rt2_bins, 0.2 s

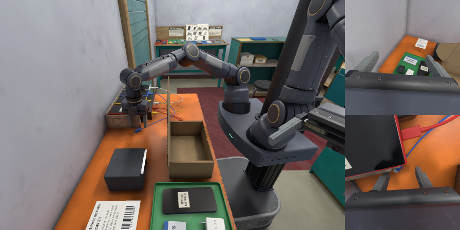R 627 9 44, 0 0 -100, -96 29 0, 59. L 303 474 277, 91 25 -33, 25 -97 -5, 110. Base. Camera 549 620 487, -11 -83 -55, -99 14 -1

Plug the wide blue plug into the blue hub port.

0 129 128 116 128 128 128 118 128 128 128 128 128 128 0 128 128 128
